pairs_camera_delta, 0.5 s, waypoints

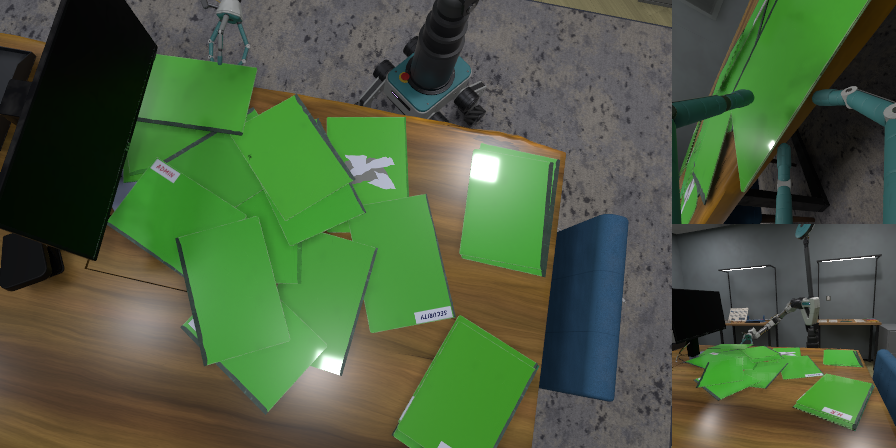R -357 -505 1585, -14 99 5, 4 -4 100, 66, tips 0 -41 199, 34 19 199, -34 20 199. Base. Camera 1418, 1 -25 -97

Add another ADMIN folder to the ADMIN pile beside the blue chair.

position x=-3 y=+16 z=-18 rotation rx=+0.1 ry=+0.0 rz=+0.1 grip=-2 thumb thumb_x=+0 thumb_y=+2 thumb_z=+0 index index_x=+0 index_y=+0 index_z=+0 middle middle_x=+0 middle_y=-1 middle_z=+0 | base forward=+0 left=+0 turn_left=+0.0
